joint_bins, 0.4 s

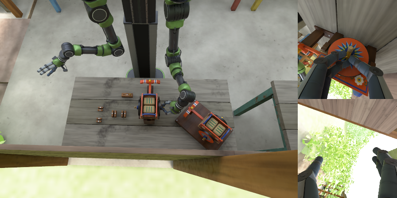R joints 66 -12 132 1 -71 -33, 325 -645 269, 71 -70 -10, 35 22 91, 122, tips 0 -70 146, 12 69 147, -12 69 147. L joints 13 7 104 33 -89 -164, 506 179 126, -22 -64 -74, 94 6 -33, 0, tips 0 11 145, 12 -11 147, -12 1 143. Torso joints 670. Base. Camera 882 108 1302, -35 -3 -94, -3 100 -2

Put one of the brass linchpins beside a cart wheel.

118 122 127 142 133 84 174 128 139 128 128 117 128 128 117 128 129 130 134 128 122 132 19 128 134 128 128 120 129 128 121 128 128 128 128 128
